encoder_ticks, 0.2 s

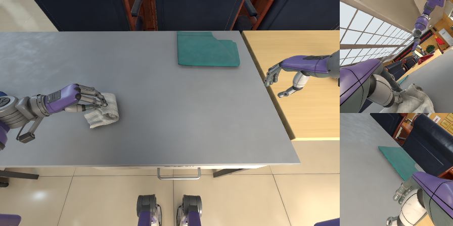R joints 16 111 -7 117 -86 23 -174, 467 -342 852, 0 -1 -100, 91 41 -1, 37, tips 15 21 124, 21 72 125, 4 73 125, -12 72 121. L joints 24 66 -10 101 152 -52 -101, 431 230 812, 27 -65 -71, -27 65 -71, 0, tips 15 -40 125, 21 -55 127, 2 -51 127, -12 -47 122. Torso joints 328. Base. Head 0 60. Camera 180 0 1191, 50 0 -87, 0 -100 0
2235,3315,1971,3384,1067,2309,74,37,15,21,124,21,72,125,4,73,125,-12,72,121,2317,2797,1933,3196,3782,1454,896,0,15,-40,125,21,-55,127,2,-51,127,-12,-47,122,328,0,0,2048,2047,2732

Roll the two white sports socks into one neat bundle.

2239,3316,1969,3384,1068,2311,73,37,15,20,124,21,73,125,4,73,125,-12,72,121,2283,2788,1976,3193,3772,1437,901,0,22,-86,96,18,-23,110,6,-33,117,-12,-48,122,327,0,0,2048,2047,2730
